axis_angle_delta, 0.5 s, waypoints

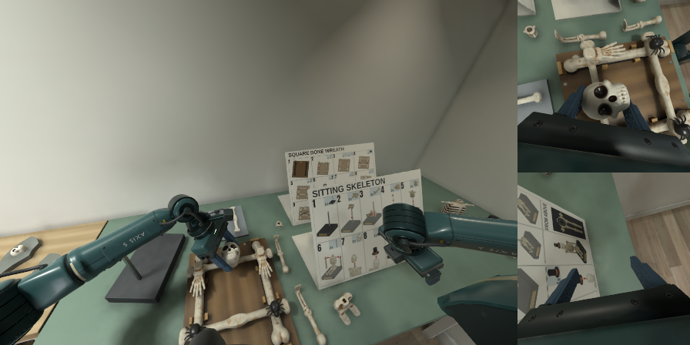R 258 -463 138, -2 -57 -82, -100 2 1, 92. L 419 -13 85, -20 -47 -86, -91 42 -2, 64. Base. Camera 112 -20 571, 81 -21 -54, -25 -97 0

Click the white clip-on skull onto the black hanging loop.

right position: 0.2 -0.1 -0.1; rotation: 0.50 0.87 0.01 0.2
left position: -0.1 0.0 -0.3; rotation: 0.93 0.33 -0.12 0.6; gripper: 5.4
base: 0.0 0.0 -0.1
